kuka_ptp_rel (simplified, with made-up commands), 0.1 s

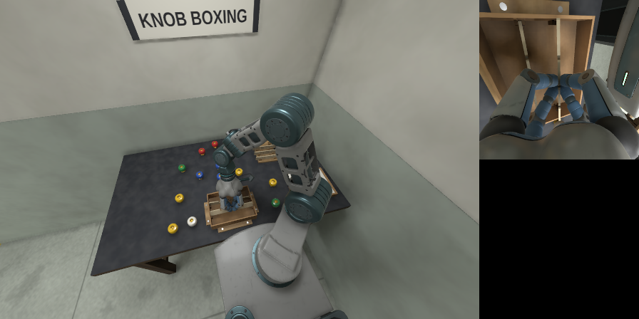R joints 51 -87 21 126 -22 47 -81, 303 86 55, -37 4 -93, -60 75 27, 6, tips 0 -13 156, 12 0 156, 0 13 157, -12 0 157. Torso joints 573. Base. Camera 13 140 740, 61 -19 -77, -30 -95 0

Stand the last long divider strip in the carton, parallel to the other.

PTP_REL {A1 -0.03, A2 0.03, A3 0.44, A4 0.03, A5 0.18, A6 -0.43, A7 -0.24}
GRIP(0.0)
